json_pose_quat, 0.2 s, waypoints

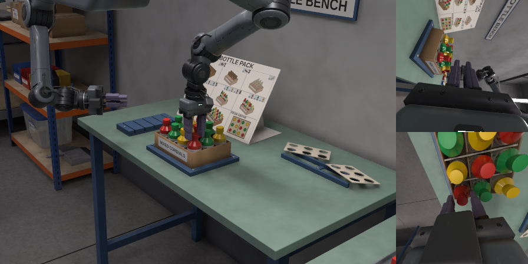R 292 -56 119, 0 0 -100, 100 0 0, 40. L 200 236 170, 82 -57 0, 0 0 100, 14. Base. Camera -601 -1205 704, 58 73 -37, 79 -61 3
{"right": {"position": [0.292, -0.056, 0.119], "rotation": [0.000, -0.707, -0.707, 0.000], "gripper": 0.040}, "left": {"position": [0.200, 0.236, 0.170], "rotation": [0.626, 0.629, 0.327, 0.325], "gripper": 0.014}, "base": [0.000, 0.000, 0.000]}

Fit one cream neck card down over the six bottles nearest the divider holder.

{"right": {"position": [0.292, -0.057, 0.177], "rotation": [0.001, -0.708, -0.706, -0.003]}, "left": {"position": [0.201, 0.236, 0.170], "rotation": [0.624, 0.631, 0.325, 0.327]}}
